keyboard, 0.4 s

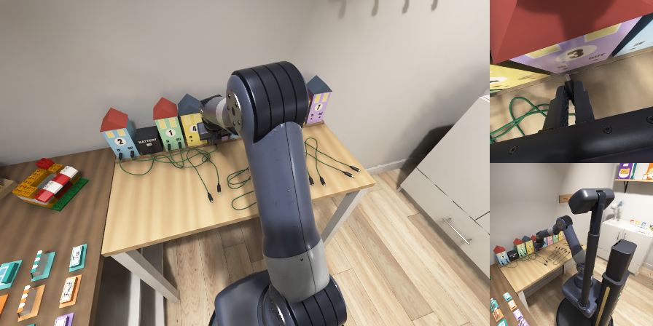R -114 552 616, -12 90 41, 96 0 27, 11. Base. Head -16 48. Camera 600, 0 74 67, 100 0 0

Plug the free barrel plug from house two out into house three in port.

> a5 r1 w15 x11
